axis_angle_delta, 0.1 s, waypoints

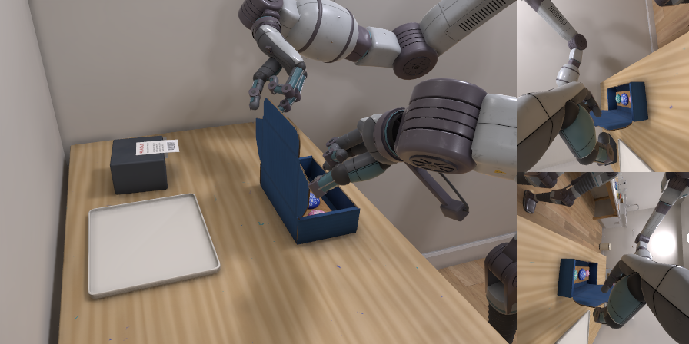R 706 -281 970, 60 48 -64, -62 78 0, 21, tips 22 29 153, 22 87 154, 9 54 93. L 726 4 964, 58 -51 -64, 66 75 0, 23, tips 24 -28 133, 25 -88 135, 9 -55 93. Base. Camera 1017 542 1321, -29 -81 -50, -94 33 1

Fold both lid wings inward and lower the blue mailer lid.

right position: 2.0 1.6 -1.4; rotation: -0.61 0.47 -0.63 0.1; gripper: 1.9; thumb: 0.0 0.5 0.0; index: 0.0 -0.5 0.0; middle: 0.0 0.0 -0.1
left position: 1.6 -0.9 -1.3; rotation: 0.12 0.04 0.99 0.2; gripper: 2.1; thumb: 0.0 -0.3 0.0; index: 0.0 0.3 0.0; middle: 0.0 0.0 -0.1
base: 0.0 0.0 0.0
